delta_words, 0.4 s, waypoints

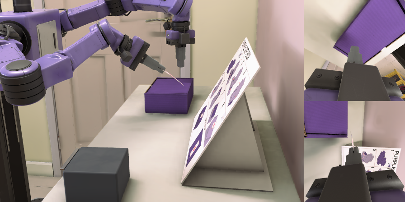R 20 253 1160, 81 56 16, 55 -83 11, 0. L 98 276 1343, 0 100 0, -94 0 -33, 0. Base. Camera 1198, -1 30 95, 100 3 0

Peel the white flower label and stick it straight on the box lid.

R down 18 away 108 cw 18 tipright 3 close 1 L right 0 tipaway 0 open 1 B500500500
